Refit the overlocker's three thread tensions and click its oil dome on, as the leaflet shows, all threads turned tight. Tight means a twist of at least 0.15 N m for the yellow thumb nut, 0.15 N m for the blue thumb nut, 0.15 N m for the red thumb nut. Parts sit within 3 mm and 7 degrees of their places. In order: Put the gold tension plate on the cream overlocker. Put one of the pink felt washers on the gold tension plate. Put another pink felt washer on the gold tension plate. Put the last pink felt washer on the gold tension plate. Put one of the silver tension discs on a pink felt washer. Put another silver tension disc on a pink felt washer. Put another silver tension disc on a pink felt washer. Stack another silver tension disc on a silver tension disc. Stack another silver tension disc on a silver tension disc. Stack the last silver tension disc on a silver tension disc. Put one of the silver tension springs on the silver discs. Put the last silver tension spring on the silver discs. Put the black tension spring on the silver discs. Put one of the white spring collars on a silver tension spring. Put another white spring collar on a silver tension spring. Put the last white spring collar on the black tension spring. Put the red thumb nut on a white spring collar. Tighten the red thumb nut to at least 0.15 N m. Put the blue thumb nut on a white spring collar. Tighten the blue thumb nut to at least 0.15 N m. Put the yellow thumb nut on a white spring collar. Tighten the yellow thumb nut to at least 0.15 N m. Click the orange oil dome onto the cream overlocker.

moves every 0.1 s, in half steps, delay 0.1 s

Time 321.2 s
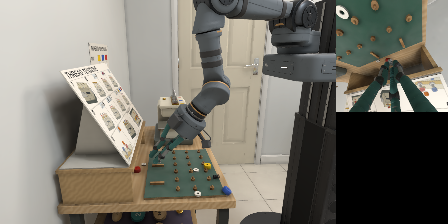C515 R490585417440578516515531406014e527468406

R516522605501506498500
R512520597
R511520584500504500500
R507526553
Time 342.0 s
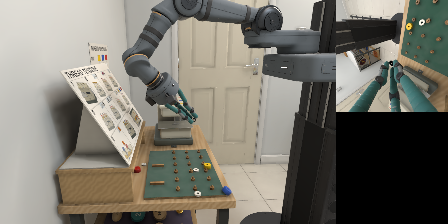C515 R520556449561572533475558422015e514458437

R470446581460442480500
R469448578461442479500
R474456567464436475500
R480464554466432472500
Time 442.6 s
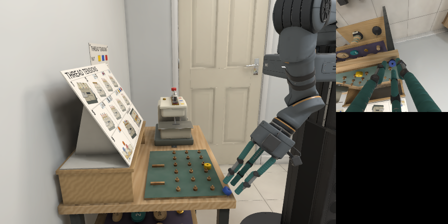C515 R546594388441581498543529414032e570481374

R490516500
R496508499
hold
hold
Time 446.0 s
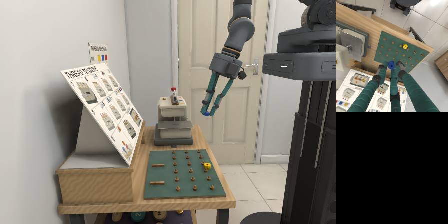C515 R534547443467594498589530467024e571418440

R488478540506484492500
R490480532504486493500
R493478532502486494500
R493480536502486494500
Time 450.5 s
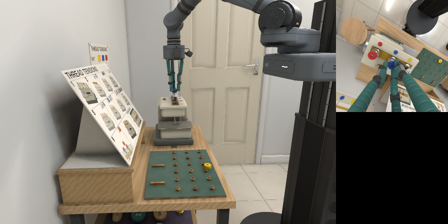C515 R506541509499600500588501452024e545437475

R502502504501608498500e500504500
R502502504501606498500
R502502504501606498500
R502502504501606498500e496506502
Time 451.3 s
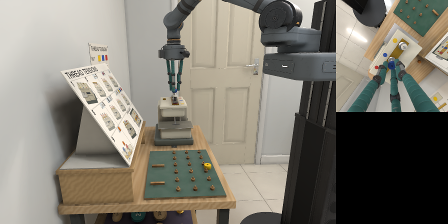C515 R506541509499600500480500402024e545437475

hold
R502502504501454498510
R502502504500408500508e499512502
R501502503500390500500
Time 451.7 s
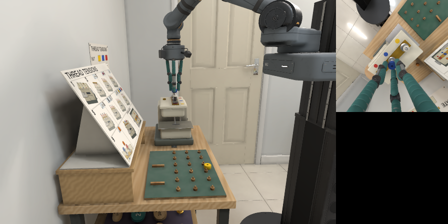C515 R506541509499600500512500401032e545437475

R501500498500388500500
R500498500500390500500
R499500502500388500500e502508497
R499500502500388500500
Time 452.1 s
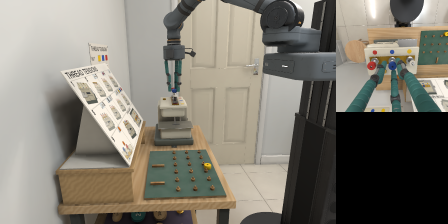C515 R506541509500600500582500442032e545439475

R501500498500390500500
R500498500500390500500
R500500500500388500500
R500500500500390500500
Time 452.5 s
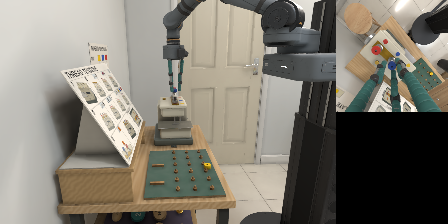C515 R506541509500600500598500522032e545439474

R500500500499390502500e506516494
R500500500499390502500
R501500498500390500500
R500500500500390500500
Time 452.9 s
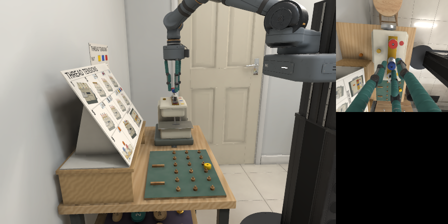C515 R506541509500600500550500587032e546442473

R499502502500390500500
R499500502499390502500
R500500500499388502500
R500500500500390500500
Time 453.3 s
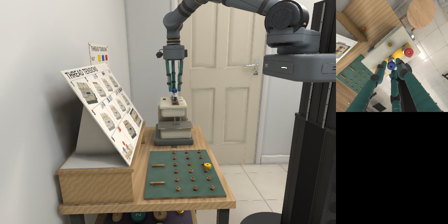C515 R506541509500600500470500596032e546442473

R500500500500388500500
R500500500499388502500
R500500500499390502500
R500500500500390500500
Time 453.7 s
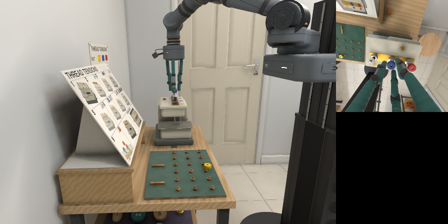C515 R506541509500600500409500542032e547443473

R500500500500388500500
R500500500500388500500
R500500500497390501500
R502500501497390501500
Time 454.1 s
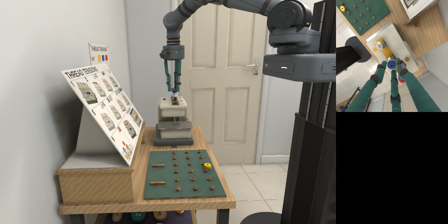C515 R506541509500600500408500461032e547444473

R501500503500406500485
R500500500500482500500
R499500497500564500500
R502500501501604498500
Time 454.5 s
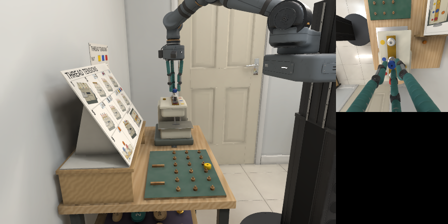C515 R506541509500600500416500446025e547444473

R501500506503614499500
R502500504503612499500
R502500504502614501500
R502500504500614500490
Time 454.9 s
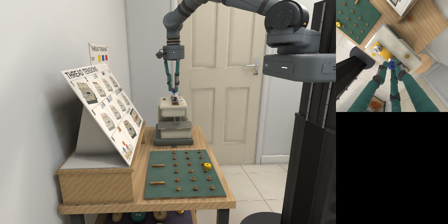C515 R505541509500600500403500526024e546441474

R502500504501614498500
R502500504501614498500
R502500504501614498500
R502500504501612498500
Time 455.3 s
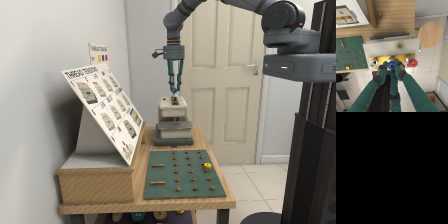C515 R505541509499600500455500589024e545439474

R502500504501612498500
R502500504501614498500
R502500504501614498500
R502500504499612497500e509534487
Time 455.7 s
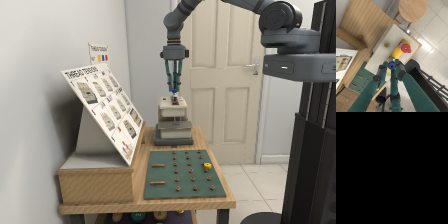C515 R506541509499600500536500593024e545437475

R502500504499612497500
R502500504503612499500
R502500504501612498500
R502500504501614498500e496498502
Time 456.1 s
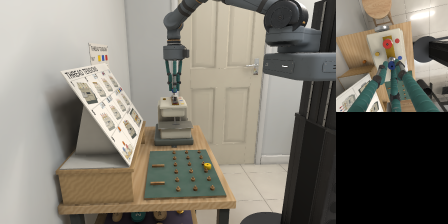C515 R506541509499600500593501537024e546440474

R501498503501614498500
R501498503501612498500
R502498504501612498500
R502498504501610498500e495500504
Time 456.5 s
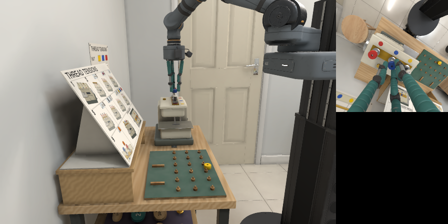C515 R506541509499600500589501455024e545438474

R502498504499610497500
R502498504501612498500
R502498504501612498500
R502498504499612497500e496496507
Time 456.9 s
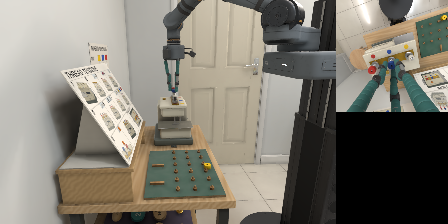C515 R506541509499600500527500404024e545437475

R502498504499604497500
R502498504501568498500
hold
hold
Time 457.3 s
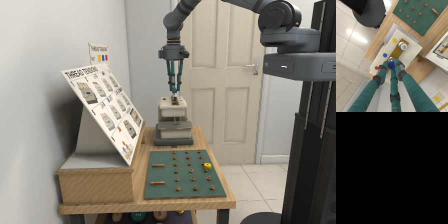C515 R506541509499600500477500403024e544437475

hold
R502498504500454500510
R502498504500408500508e501512498
R502498504500388500500
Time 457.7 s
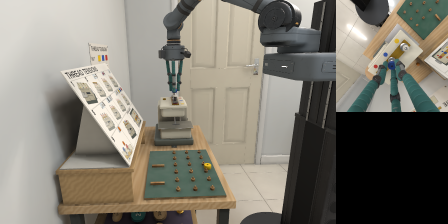C515 R506541509499600500509500400030e545437475

R501500498500386500500
R498500499500388500500
R498500499500388500500
R500500500500388500500
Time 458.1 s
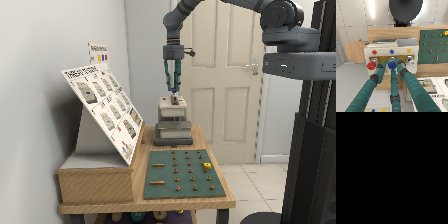C515 R506541509500600500581500441032e545438475

R500500500500388500500
R500500500499388502500e507514493
R500500500499390502500
R502500501500390500500
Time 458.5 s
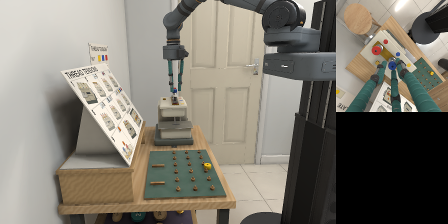C515 R506541509500600500598500520032e546440474

R499500502500388500500
R498502499499390502500e503510495
R500500500499390502500
R501498498499390502500
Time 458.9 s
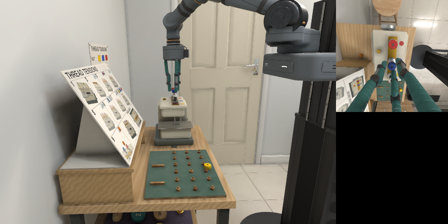C515 R506541509500600500551500586032e546442474

R500500500500388500500
R499500502500388500500
R500500500499390502500
R500500500499390502500
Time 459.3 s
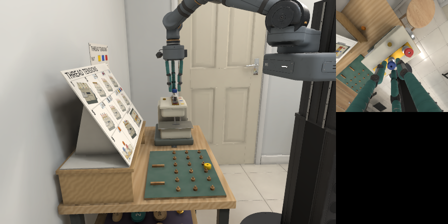C515 R506541509500600500471500596032e546443473

R502500501499388502500
R502500501499388502500
R500500500500390500500
R498500499500390500500
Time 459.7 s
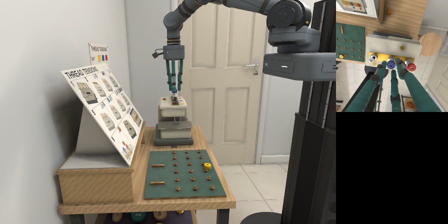C515 R506541509500600500410500543032e547444473

R500500500499388502500
R501500503499390502500
R502500501499390502500
R498500499500388500500
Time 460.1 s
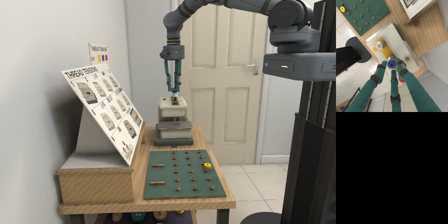C515 R506541509500600500408500462032e547445473

R498500499500404500485
R500500500500482500500e511538495
R502500501500566500500
R503500499500604500500
